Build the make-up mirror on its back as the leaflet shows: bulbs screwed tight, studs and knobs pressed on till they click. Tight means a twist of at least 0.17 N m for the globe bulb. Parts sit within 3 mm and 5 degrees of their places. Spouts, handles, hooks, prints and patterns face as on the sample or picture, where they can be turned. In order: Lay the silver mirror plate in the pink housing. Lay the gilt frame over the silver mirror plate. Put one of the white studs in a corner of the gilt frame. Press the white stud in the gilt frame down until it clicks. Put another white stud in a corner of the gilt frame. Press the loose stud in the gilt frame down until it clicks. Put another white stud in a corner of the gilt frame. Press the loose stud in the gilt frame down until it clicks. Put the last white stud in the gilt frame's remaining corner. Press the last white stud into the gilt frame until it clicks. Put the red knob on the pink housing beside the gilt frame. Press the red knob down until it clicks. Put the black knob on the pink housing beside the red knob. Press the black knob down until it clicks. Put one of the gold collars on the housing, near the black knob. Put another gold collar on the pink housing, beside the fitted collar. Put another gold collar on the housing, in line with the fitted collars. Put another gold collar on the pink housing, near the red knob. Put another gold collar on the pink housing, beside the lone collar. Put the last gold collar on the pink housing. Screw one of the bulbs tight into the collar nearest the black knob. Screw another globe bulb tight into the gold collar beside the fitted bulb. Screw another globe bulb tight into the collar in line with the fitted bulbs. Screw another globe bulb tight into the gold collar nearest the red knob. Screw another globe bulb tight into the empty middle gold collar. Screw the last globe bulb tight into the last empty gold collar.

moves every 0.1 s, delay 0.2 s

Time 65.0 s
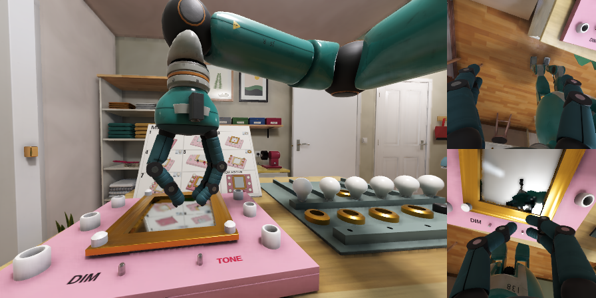C501 R491518307499600500589501545016t500483645i512516647m488516647e561466323 L412490254500600499594500534126t500575645i512426647m488426647e378438188 E480502

R551500510500496500500
R551500510500496499500
R551500509500496499500
R551500508500496499500
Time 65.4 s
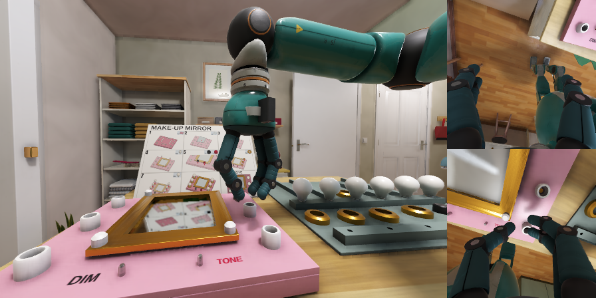C501 R513518311499600500587501550020t500481645i512518647m488518646e585464318 L412490254500600499594500534126t500575645i512426647m488426647e378438188 E480502

R552500508500496500500
R552500507500496500500
R552500507500496499500
R551500507500496499500
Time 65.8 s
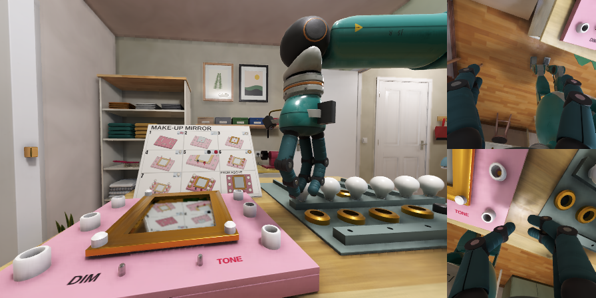C501 R536518315499600501583500555020t500481645i512518647m488518646e608461305 L412490254501600499594500534126t500575645i512426647m488426647e378438188 E480502

R551500506499496500500
R552500505499496500500
R552500505500496500500
R552501505500496499500e514485458
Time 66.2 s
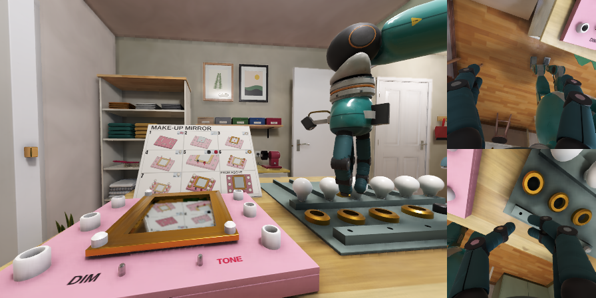C501 R559518318499600500580501560020t500481645i512518647m488518646e624454285 L412490254500600499594500534126t500575645i512426647m488426647e378438188 E480502

R552502504500496499500
R551503504501496500500
R552504503500496500500
R551506503500495500500
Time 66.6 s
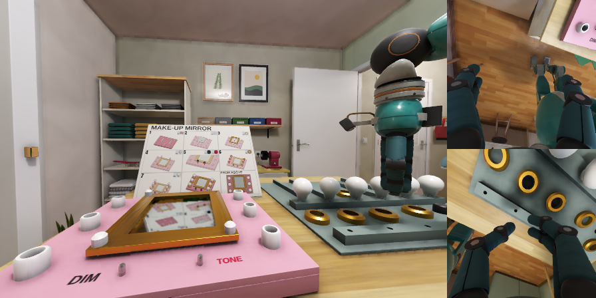C501 R582518320500600500576500565020t500481645i512518647m488518646e630447266 L412490254500600499594500534126t500575645i512426647m488426647e379438188 E480502

R550509503500495499500
R545511502500496499500e502498486
R538513501e502501490
R526514500501498500500
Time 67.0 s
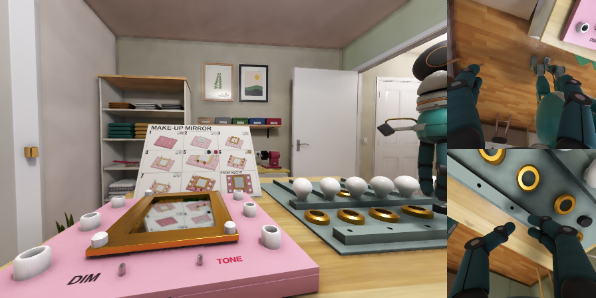C501 R604522321500600500572500570020t500481645i512518647m488518646e631443255 L412490254500600499594500534126t500575645i512426647m488426647e378438188 E480502

R515513500
R506507500
R501503500
hold
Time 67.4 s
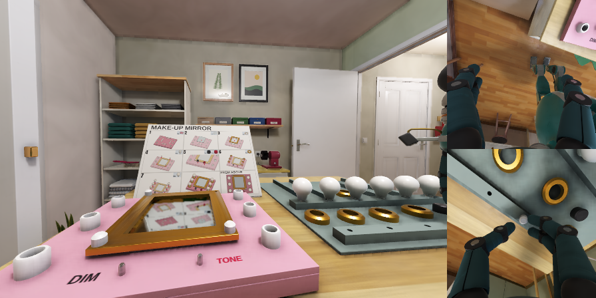C501 R615527321500600501570499571020t500481645i512518647m488518646e632443252 L412490254500600499594500534126t500575645i512426647m488426647e378438188 E480502

hold
R499507500
R499514500499500500500
R500514500
R500509500t500503500i500495500m500496500
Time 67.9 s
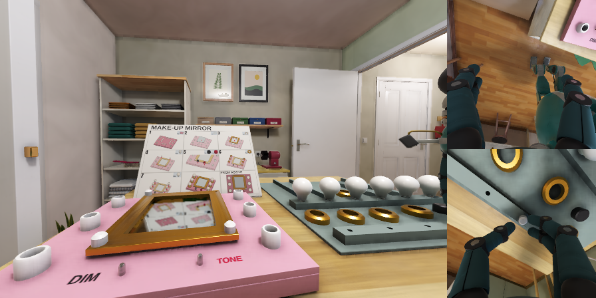C501 R614528321500600501570499571020t500481645i512518647m488518646e632443253 L412490254500600499594500534126t500575645i512426647m488426647e379438188 E480502

R500505500t500504500m500495500
R499503500t500504500i500494500
Rt500504500i500494500m500495500
R500500500t500504500i500494500m500495500
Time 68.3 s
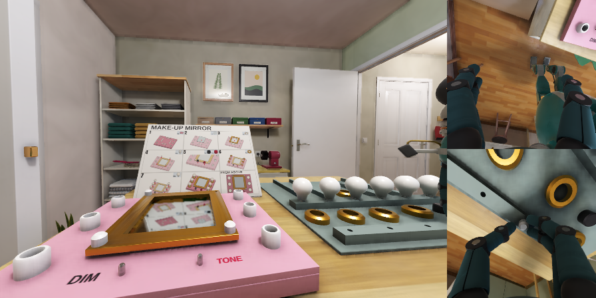C501 R614533321500600500570500571015t500483645i512515647m488515647e632443255 L412490254500600499594500534126t500575645i512426647m488426647e379438188 E480502

Rt500499500i500497500m500498500
Rt500503499i500497499m500498499
R500499500t500506497i500496497m500496498
R500493500t500508497i500495497
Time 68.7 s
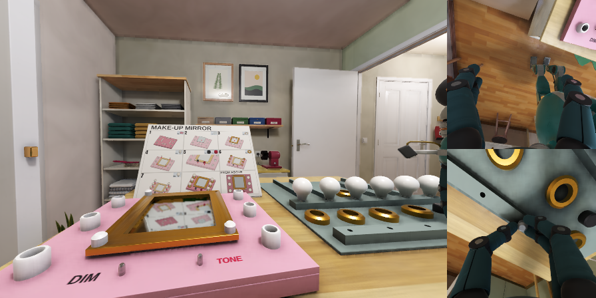C501 R614533321500600500570500571009t500485646i512511648m488512647e632443255 L412490254500600499594500534126t500575645i512426647m488426647e379438188 E480502

R499485500t500506498i500496498
R493477502
R485473504
R473474507500499500500
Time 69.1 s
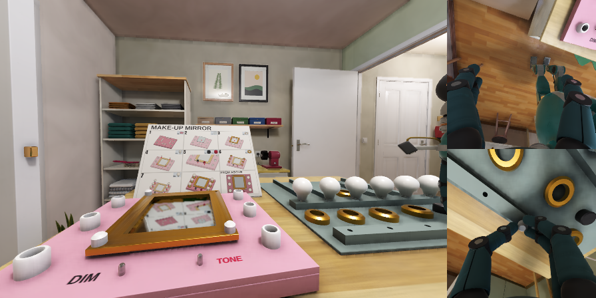C501 R614530321500600501570500571008t500486645i512510646m488512647e631443254 L412490254500600499594500534126t500575645i512426647m488426647e378438188 E480502

R462478511
R455483513500499500500
R453488513500499500500
R452492513500499500500
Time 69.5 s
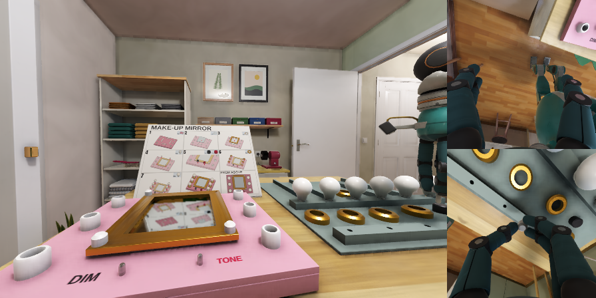C501 R603519324500600501570500572008t500486645i512510646m488512647e631443256 L412490254500600499594500534126t500575645i512426647m488426647e379438188 E480502

R452494513500499500500
R451496513500498500500
R451498513
R451500513500499500500
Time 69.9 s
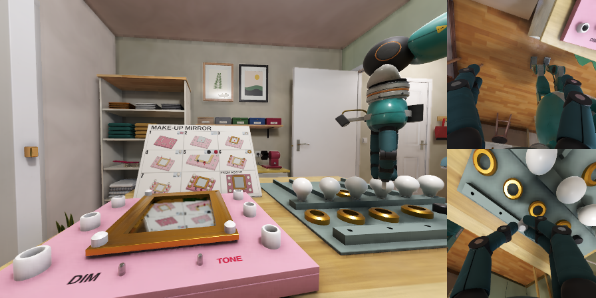C501 R582514330500600501568499573008t500486645i512510646m488512647e629448272 L412490254500600499594500534126t500575645i512426647m488426647e379438188 E480502

R452500514500499500500e476516543
R451500513e472513541
R451500513500499501500
R451501513500498501500
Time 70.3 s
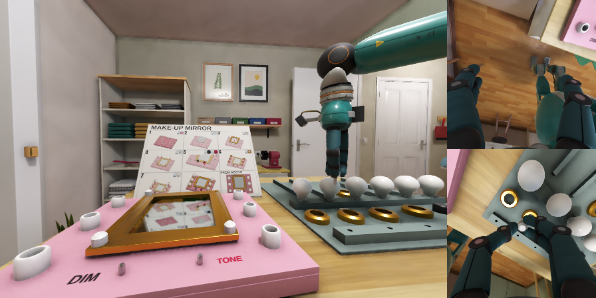C501 R560514335500600500567500574008t500486645i512510646m488512647e620456291 L412490254500600499594500534126t500575645i512426647m488426647e379438188 E480502

R451500513
R451501513501499500500
R452502513501499500500
R452503513500499500500
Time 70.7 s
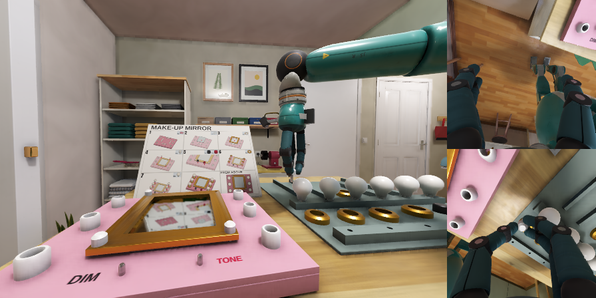C501 R539514341499600500566501575008t500486645i512510646m488512647e605462307 L412490254500600499594500534126t500575645i512426647m488426647e379438188 E480502

R451503513500499500500e456505520
R451506513e454503517
R452507512501499501500
R457510511501498501500
